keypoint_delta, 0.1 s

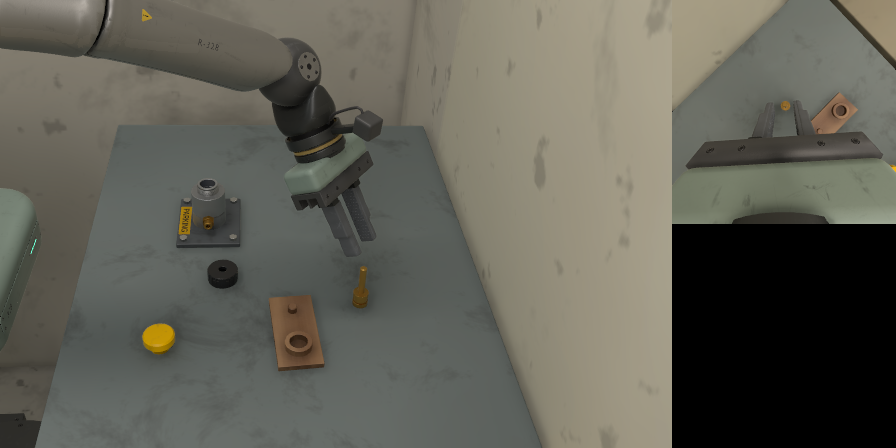R 64 579 715, 43 86 -27, -53 0 -85, 27. Base. Camera 684, 4 61 79, 100 -6 0

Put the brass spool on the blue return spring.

R503508498500499499500499499 B500500500
